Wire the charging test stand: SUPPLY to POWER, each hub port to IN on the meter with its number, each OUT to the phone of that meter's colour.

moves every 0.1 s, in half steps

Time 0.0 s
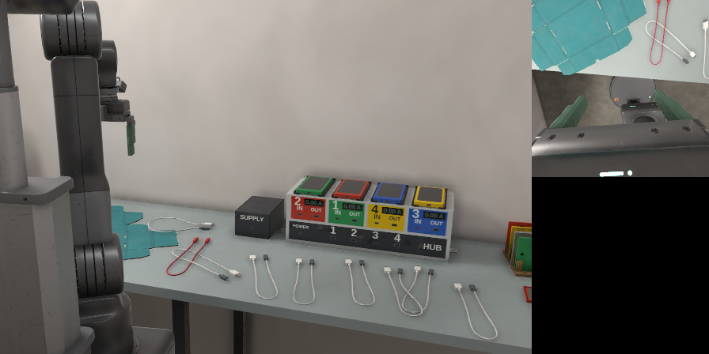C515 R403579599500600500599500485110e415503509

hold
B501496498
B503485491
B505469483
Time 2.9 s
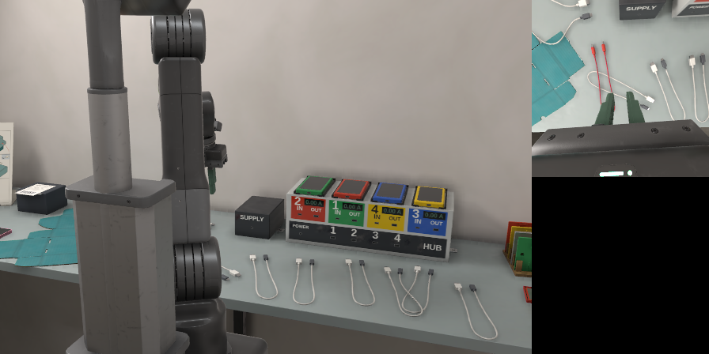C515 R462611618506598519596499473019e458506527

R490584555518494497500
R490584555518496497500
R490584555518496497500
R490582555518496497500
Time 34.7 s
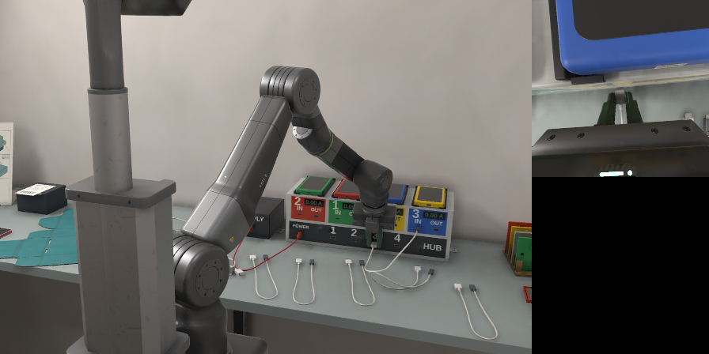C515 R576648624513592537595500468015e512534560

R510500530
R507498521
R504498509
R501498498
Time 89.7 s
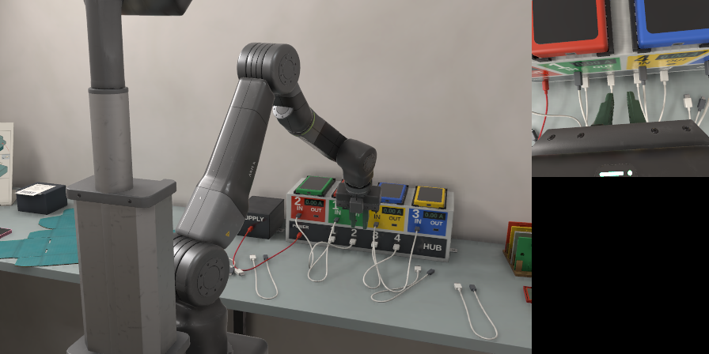C515 R566631618513591540595500469021e500521548

R568466430500496500500
R574476430
R578480431500496500500
R578490431
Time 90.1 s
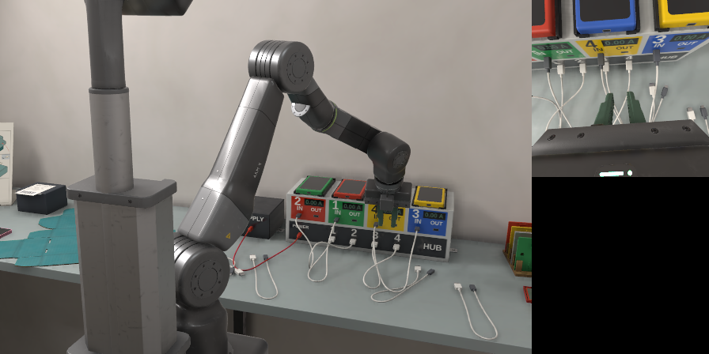C515 R582625602512591540596500472021e507520540

R579504435500498500500
R573532450500496500500
R561558468
R541574489501498498500
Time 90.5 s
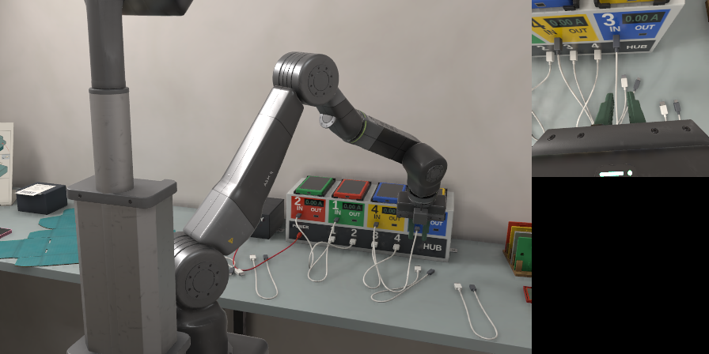C515 R598632591510591541597501474021e520527539

R522572504501498498500
R508556509
R502536509
R498516506
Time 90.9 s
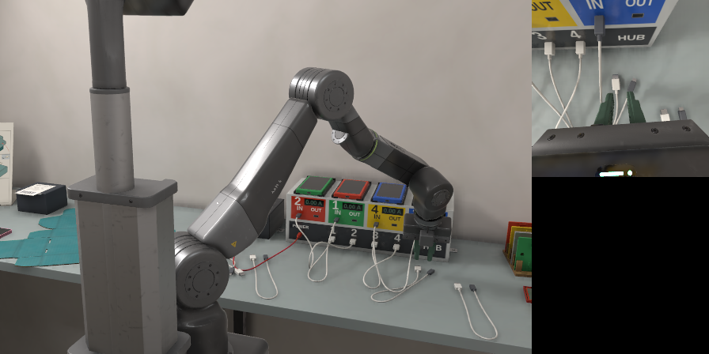C515 R601645593510591541597500475021e526533543

hold
hold
R501510504
R502524513
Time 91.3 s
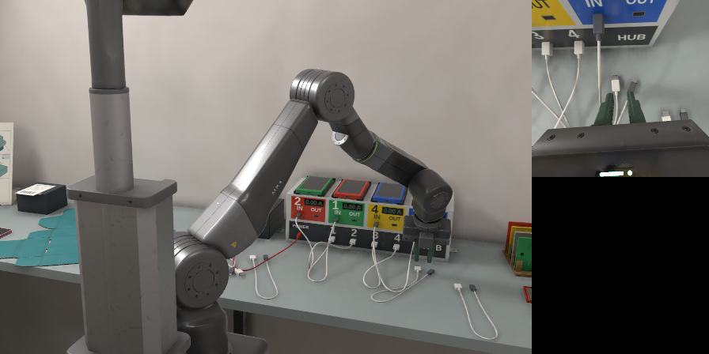C515 R602646594510591541597500475021e527534543

R501530517500498500500
R497528518
R492520514
R487510511
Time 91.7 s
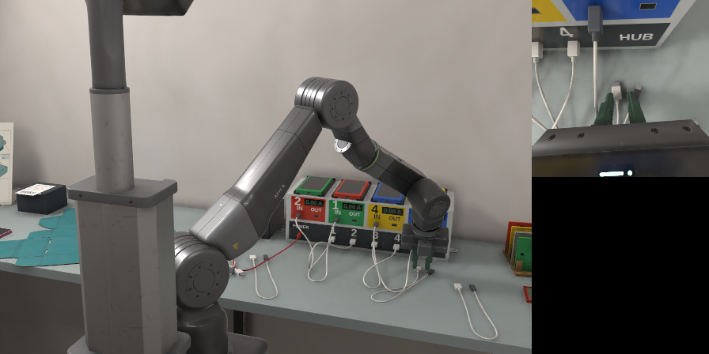C515 R602653598510591541597500476021e529538547

R490510507
R496512507
R499508504
hold
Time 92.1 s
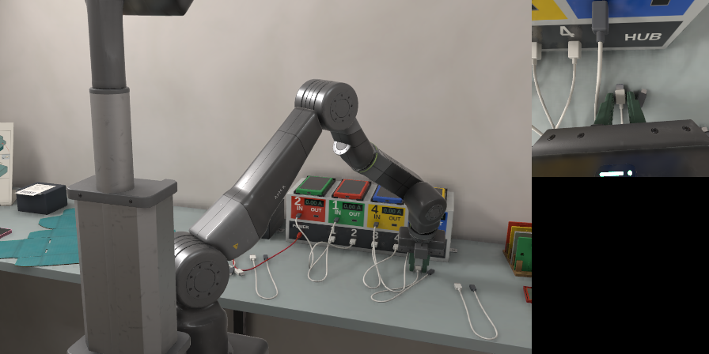C515 R601655599510591541597500476021e530540548

R498498499
hold
R498498499500500500479
hold
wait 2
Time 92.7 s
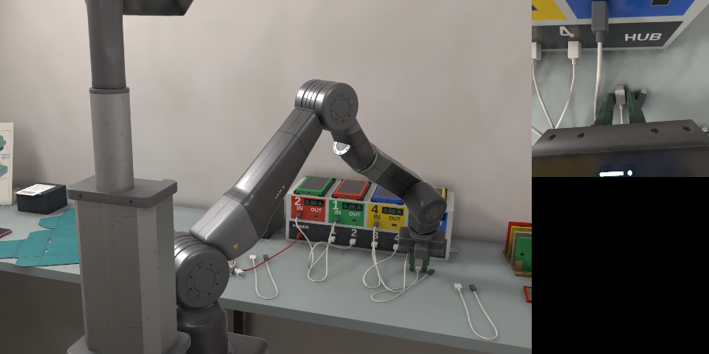C515 R601655599510591541597500476016e530540548

hold
hold
R499496498
R495488488
R493476475
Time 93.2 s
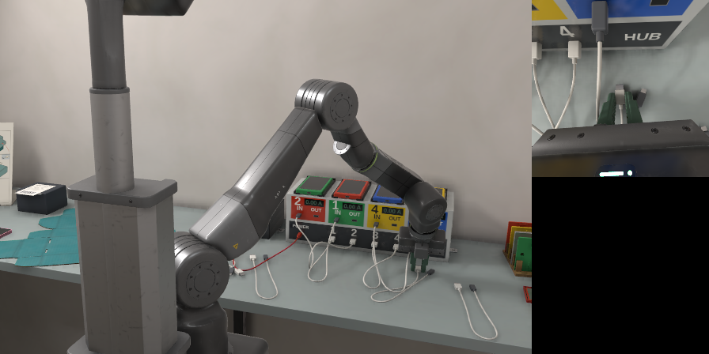C515 R600654599510591541597500476015e529539548

R488458455
R484446441500502500500
R481438436
R480438438
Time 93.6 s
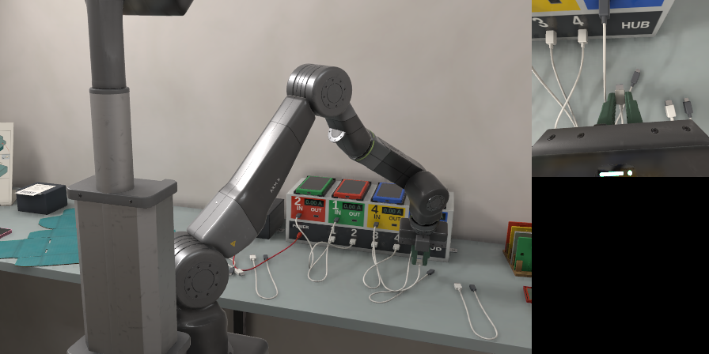C515 R598644587511590541597500475015e524530539

R478436446500502500500
R476436462
R472444504500504500500
R473460544498504499500
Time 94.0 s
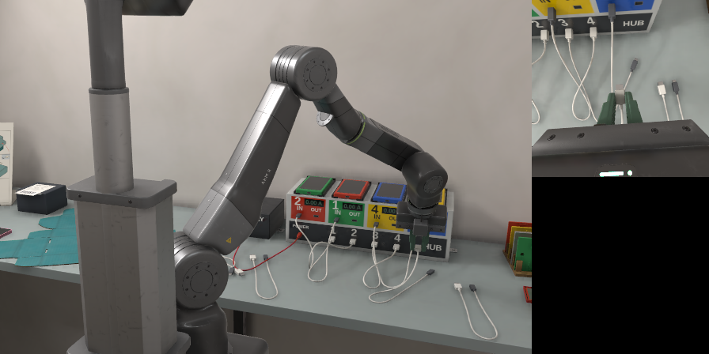C515 R593631580512590541596500473015e515521532

R478480571498504499500
R481496580
R482506591502502501500
R484506599502504501500
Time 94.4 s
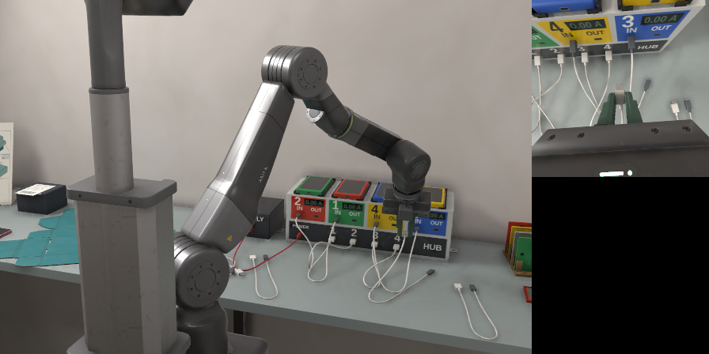C515 R589629598512591540596500471015e512523540

R483508595
R486508579501502498500
R493514554
R499516533
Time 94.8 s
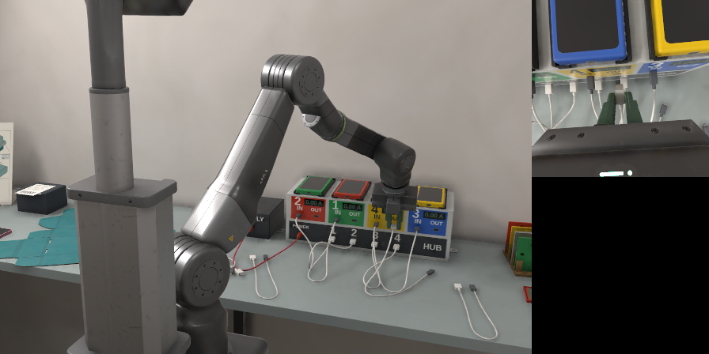C515 R587632615513591540595500469015e513528550

R501512513
hold
hold
hold
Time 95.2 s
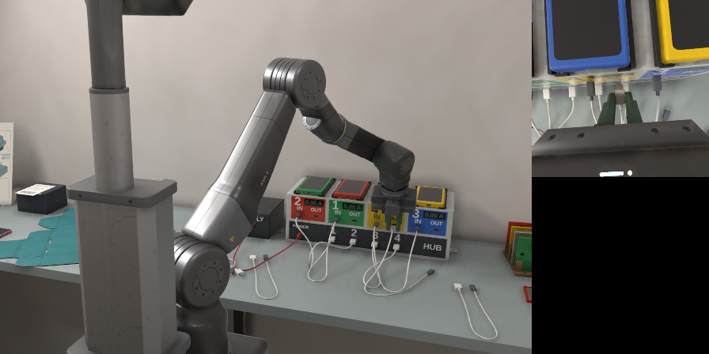C515 R587633617513591540595500469015e513529551

R498498499
R499498504
R500498508502500501500
R502498515
R505498520
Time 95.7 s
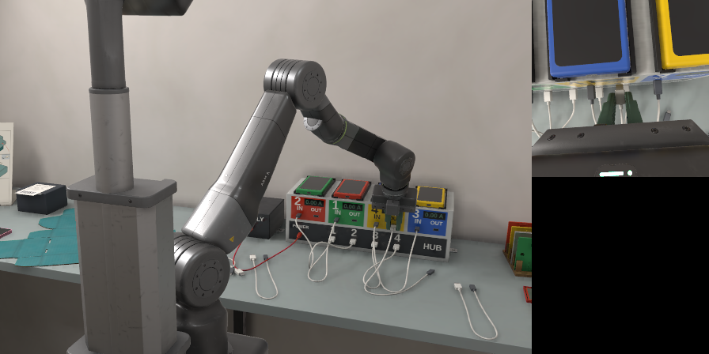C515 R588633619513590541595500469015e514530552

R505498524
R507498527
R507498527
R507498525
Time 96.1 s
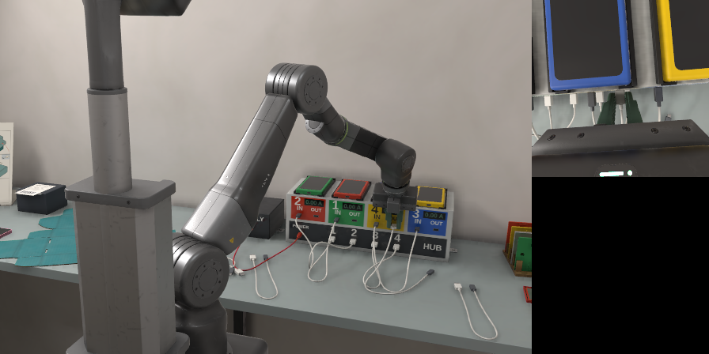C515 R588633621512591539595501469015e515532554

R506498516
R501498504
R499498498
hold
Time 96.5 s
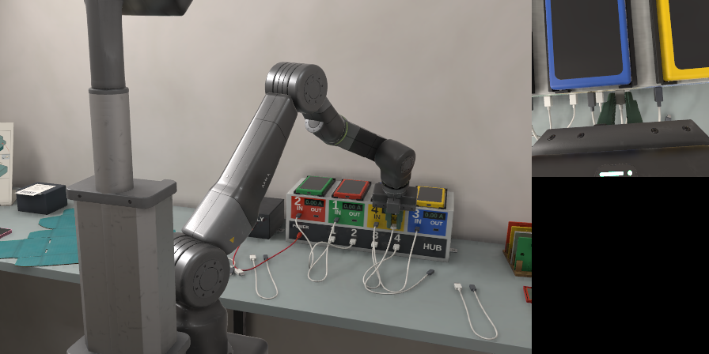C515 R588634621513591540595500469015e514531554

hold
hold
R498498501502500501510
R498498501502500501505
hold
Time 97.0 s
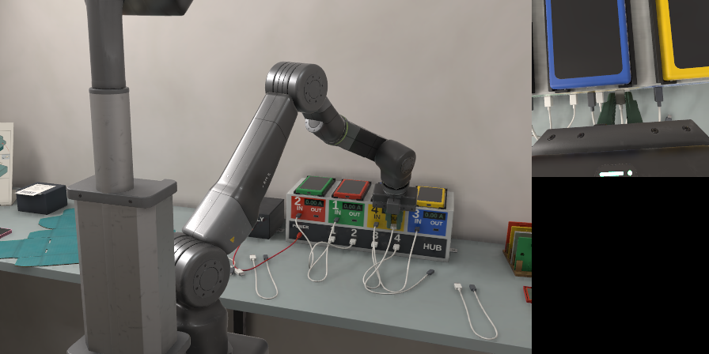C515 R588634621513591541595501469015e515531554

hold
hold
R497496497
R496490493
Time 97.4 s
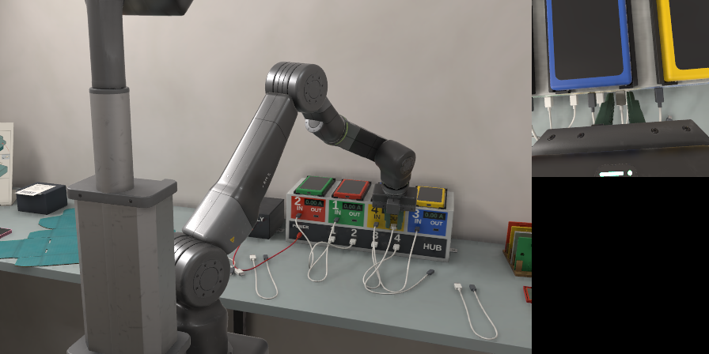C515 R588634622513590541595501469020e515531553

R495478488
R498468477500502500500
R503462461501506498500
R510466443500510500500
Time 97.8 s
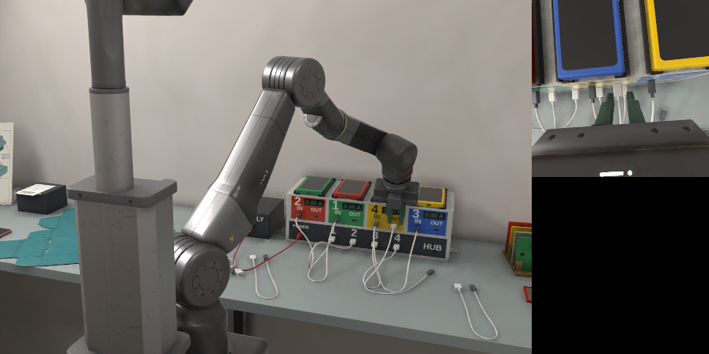C515 R588628616514590541594500467020e512527549

R522474425500514500500
R532486411500520500500
R538492405500524500500
R539514414498524499500
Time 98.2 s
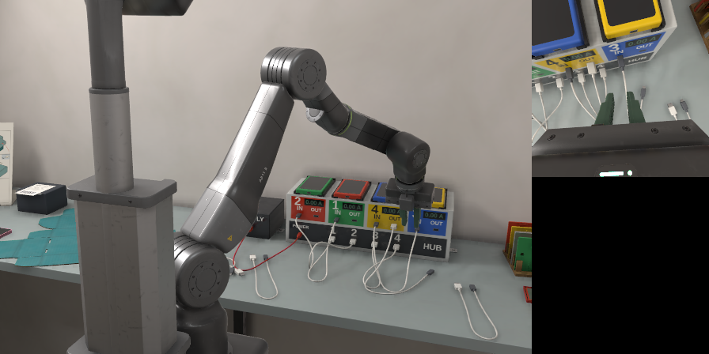C515 R594624601518590539590501456020e512523540

R540550432498526499500
R534574462500524500500
R523580492500518500500
R513568506499510498500
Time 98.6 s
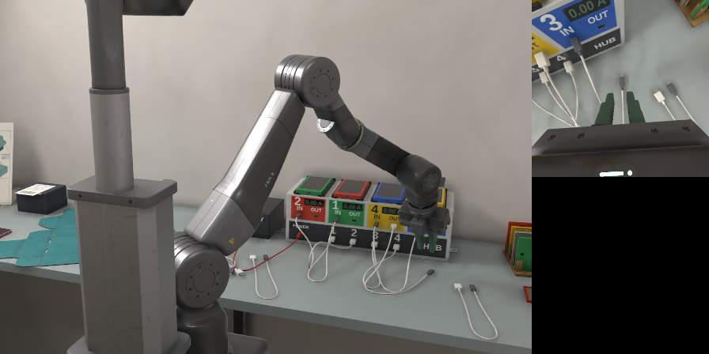C515 R603638589525590535580501440020e520528541

R508548509499506498500
R503524505500504500500
R499508502
hold
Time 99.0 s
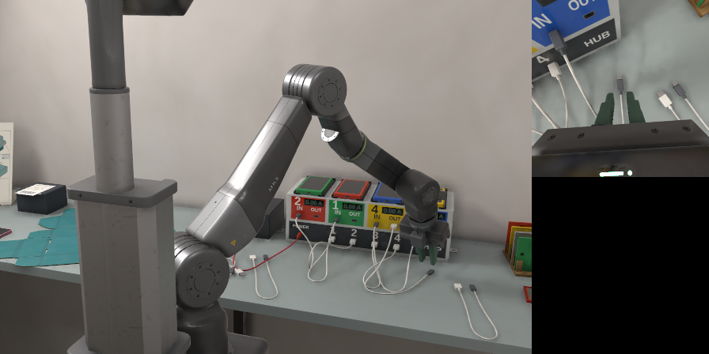C515 R604646591526591533578500437020e523532544

hold
hold
R501508504
R504518509
R508530515
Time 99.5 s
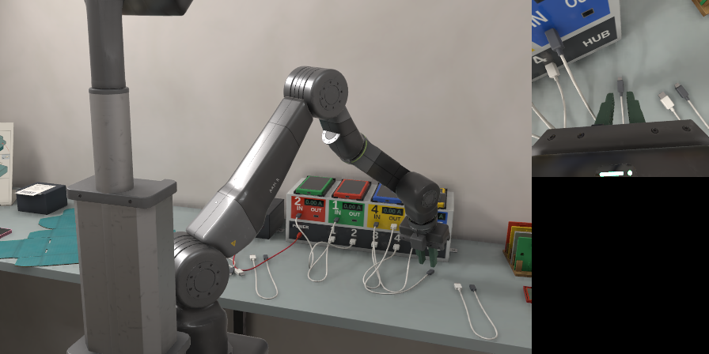C515 R604647591526591533578500437020e524533545

R512534516
R509532513
R505520510
R503508505
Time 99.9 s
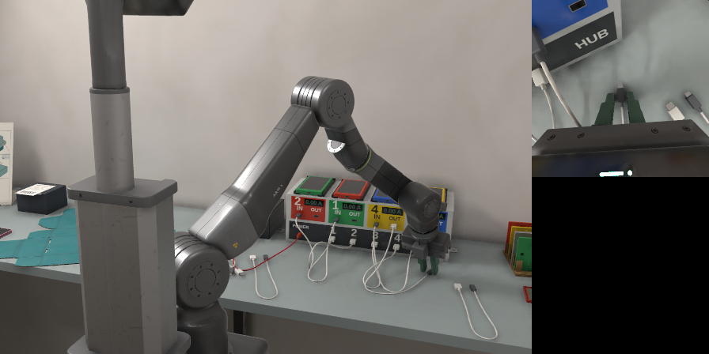C515 R607655595526591533578500437020e528538549

hold
hold
hold
R498498499499500498480
hold
